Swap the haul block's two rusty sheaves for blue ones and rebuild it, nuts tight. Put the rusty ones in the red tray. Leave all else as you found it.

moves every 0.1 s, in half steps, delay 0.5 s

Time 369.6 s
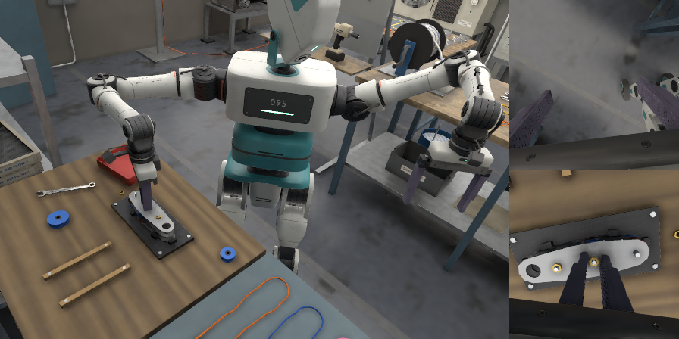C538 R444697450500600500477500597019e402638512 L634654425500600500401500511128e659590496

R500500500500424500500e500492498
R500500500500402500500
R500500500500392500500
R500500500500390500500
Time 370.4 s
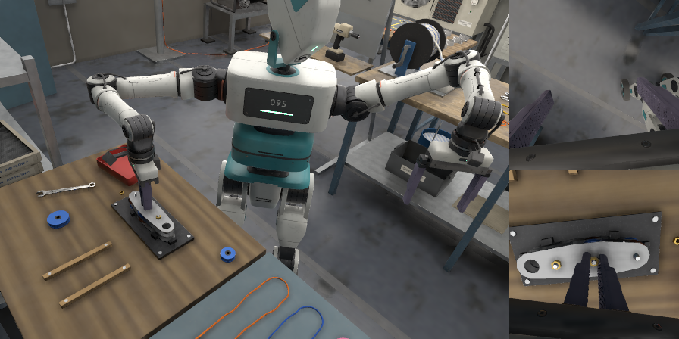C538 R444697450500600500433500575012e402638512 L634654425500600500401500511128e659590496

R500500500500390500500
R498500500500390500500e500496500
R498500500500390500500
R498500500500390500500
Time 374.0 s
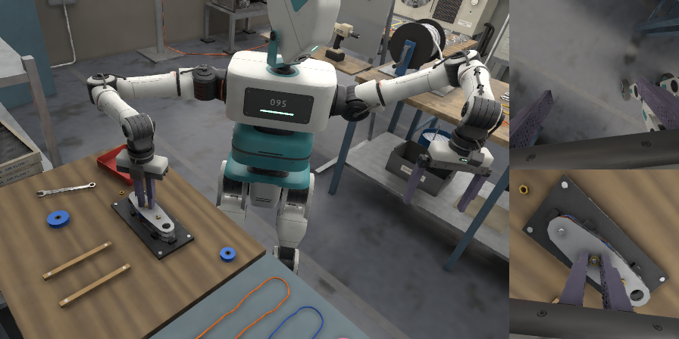C538 R444697450500600500592500460019e402638512 L634654425500600500401500511128e658590496

R500500500500610500500
R500500500500610500500
R500500500498610500500
R500500500498610500500
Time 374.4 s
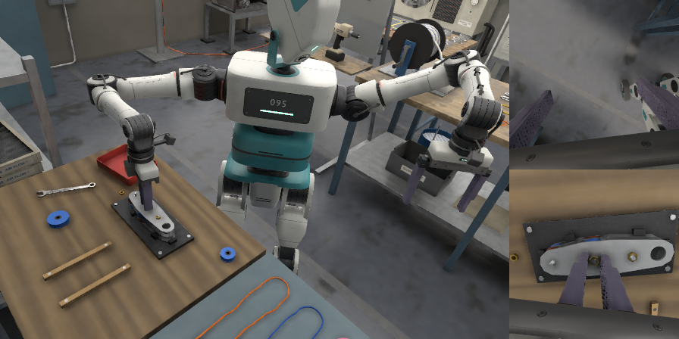C538 R444697450500600500532500405019e402638512 L634654425500600500401500511128e658590496

R500500500500610500500
R500500500500610498500e500494500
R500500500500610500500
R500500500500610500500
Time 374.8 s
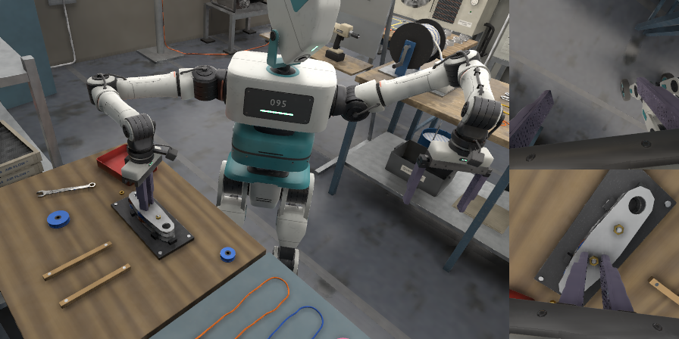C538 R444697450500600500451500413019e402638511 L634654425500600500401500511128e658590496

R500500500500610500500
R500500500500610500500
R500500500500610500500
R500500500500610500500
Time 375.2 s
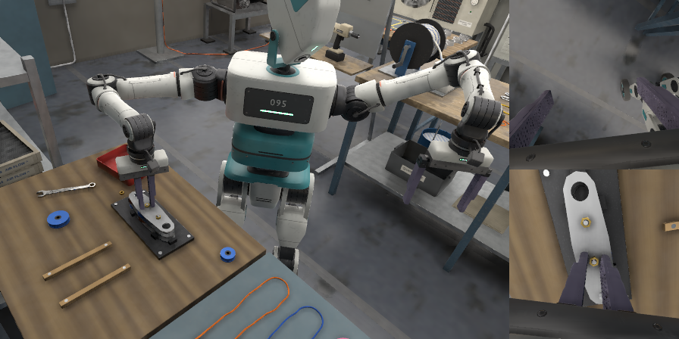C538 R444697450500600500401500488019e402638512 L634654425500600500401500511128e658590496

R500500500500610500500
R500500500500608500500e500496500
R500500500500600500481
R500500500500560500500
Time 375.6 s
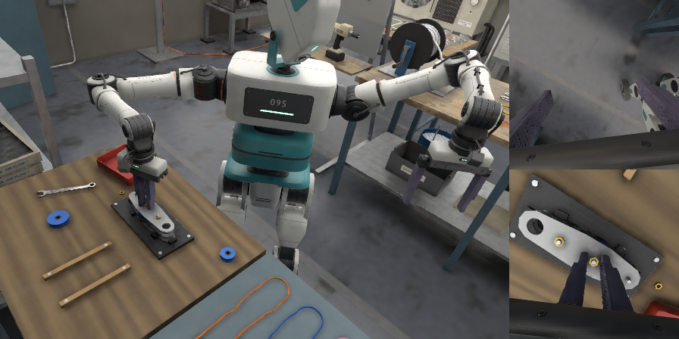C538 R444697450500600500418500557019e402638512 L634654425500600500401500511128e659590496

R500500500500514500500
R500500500500478500500
R500500500500452500500
R500500500500424500500
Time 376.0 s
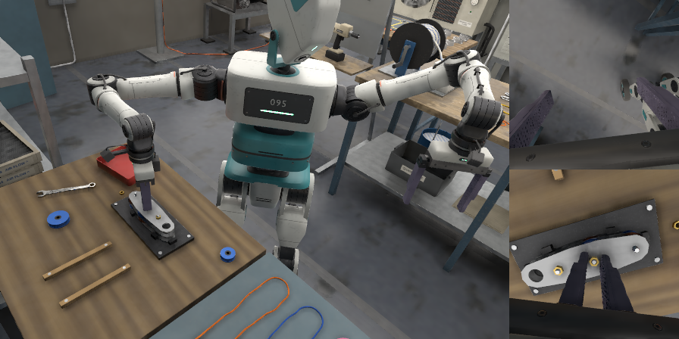C538 R444697450500600500495500600019e402638512 L634654425500600500401500511128e659590496

R500500500500402500500
R500500500500392500500
R500500500500390500500
R500500500500390500500e497494503
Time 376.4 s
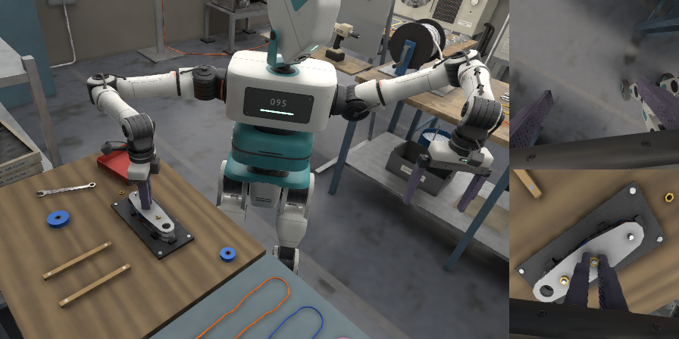C538 R444697450500600500491500600012e402638512 L634654425500600500401500511128e659590496

R500500500500390500500
R500500500500390500500
R500500500500390500500
R500500500500390500500
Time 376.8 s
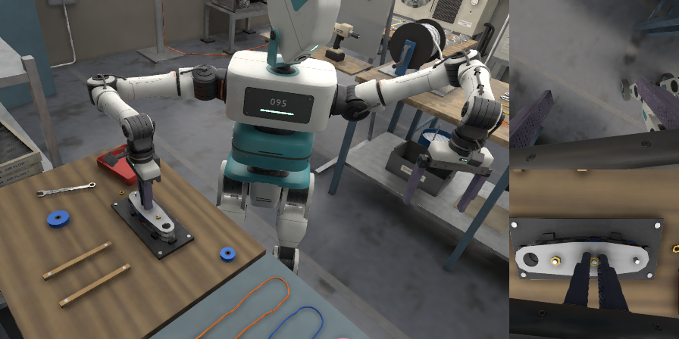C538 R444697450500600500426500567012e402639511 L634654425500600500401500511128e659590496

R500500500500390500500
R498500500500390500500
R498500500500390500500
R498500500500390500500e500496500
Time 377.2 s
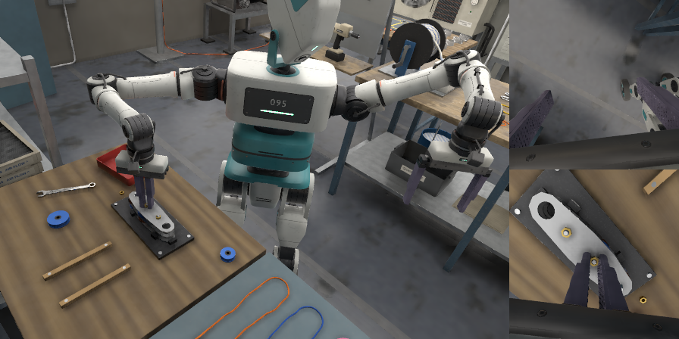C538 R444697450500600500400500490012e402638511 L634654425500600500401500511128e659590496

R498500500500390500500
R498500500500390500500
R498500500500390500500
R498500500500390500500
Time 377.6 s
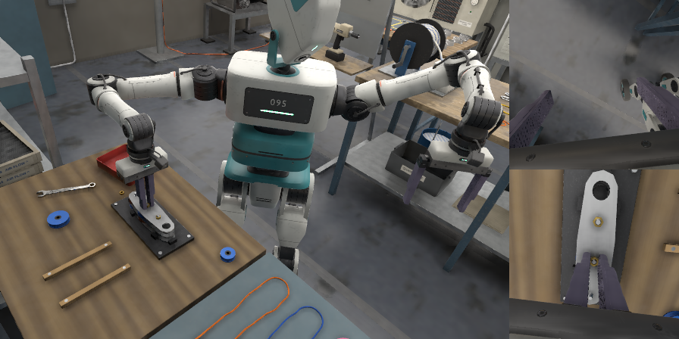C538 R444697450500600500440500420012e402639511 L634654425500600500401500511128e659590496

R498500500500390500500
R498500500498390500500e500494502
R498500500498390500500
R498500500500390502500
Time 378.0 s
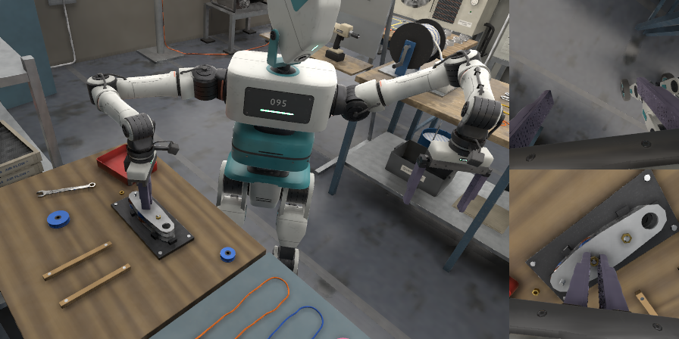C538 R444697450500600500530500404012e402638512 L634654425500600500401500511128e659590496

R498500500500392502500
R498500498500392500500
R498500498500398502510
R500500500500436502507
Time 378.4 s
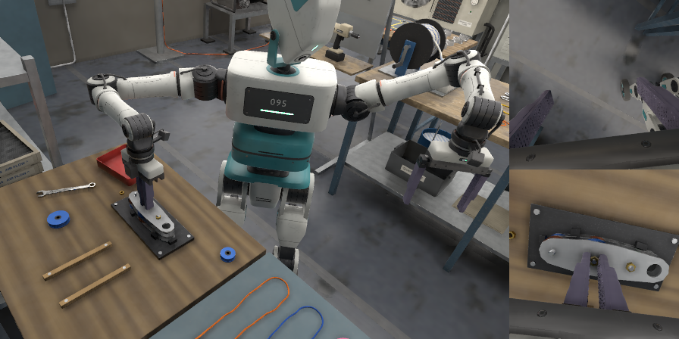C538 R444697450501600500586500449012e402638512 L635655425500600500401500511128e659590496

R500500500500476500500
hold
hold
R500500500
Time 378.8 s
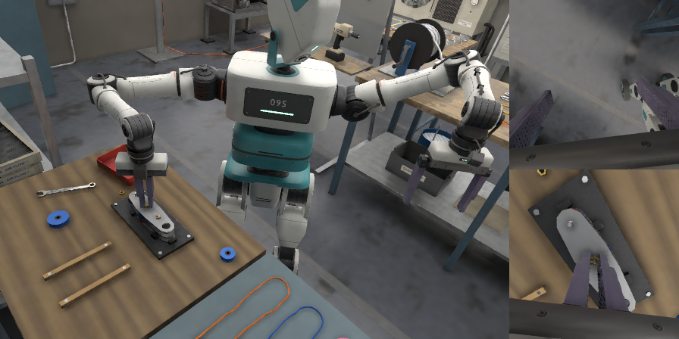C538 R444697450500600501596499528012e402638512 L634654425500600500401500511128e659590496

hold
hold
R500500500500526500500
R500500500500556500500
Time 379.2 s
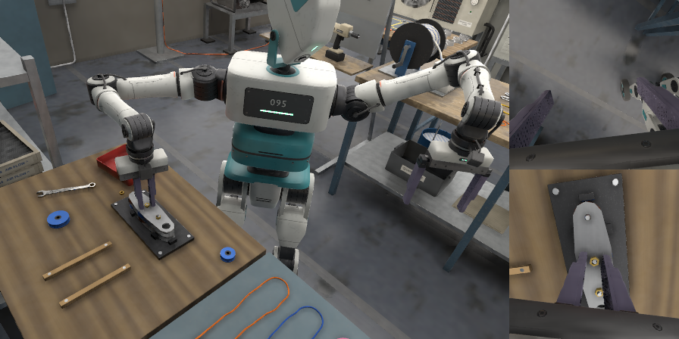C538 R444697450500600500589500546019e402638512 L634654425500600500401500511128e658590496

R500500500500582500500e500496500
R500500500500600500500
R500500500500608500500
R500500500500610500500
R500500500500610500500
